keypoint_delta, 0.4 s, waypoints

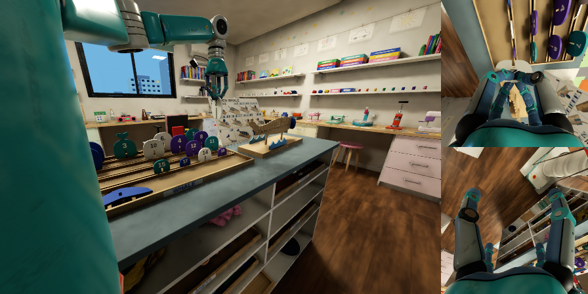R 353 -91 -64, 0 100 0, -62 0 78, 126, tips 0 -73 123, 72 0 123, 0 72 123, -72 0 123. L -15 -15 595, 0 100 0, -97 1 24, 5, tips 0 9 123, 9 0 122, 0 -10 122, -10 0 122. Base. Head 52 17. Camera 1088, 0 30 95, 100 0 0

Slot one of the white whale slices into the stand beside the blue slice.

R500500499 L542492507505500497495500507t500483489i478500485m500524483r524500484 B500500500
